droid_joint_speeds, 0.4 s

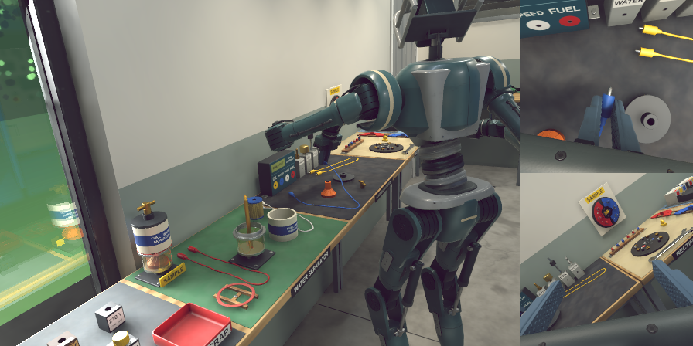R joints -50 -1 46 139 110 -46 125, 279 -341 188, 96 26 -7, 22 -91 -34, 110. L joints 60 48 -74 123 -130 93 -96, 427 184 104, 33 8 -94, 24 -97 0, 13. Torso joints 465. Base. Camera -924 919 567, 90 -30 -31, -34 -93 -10

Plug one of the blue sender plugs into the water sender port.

[0.00, 0.00, 0.00, 0.00, 0.00, 0.00, 0.00, 0.00, -0.04, -0.41, -0.04, -0.83, -0.18, -0.10, 0.25, 1.00, 0.000, 0.000, 0.000, 0.000]
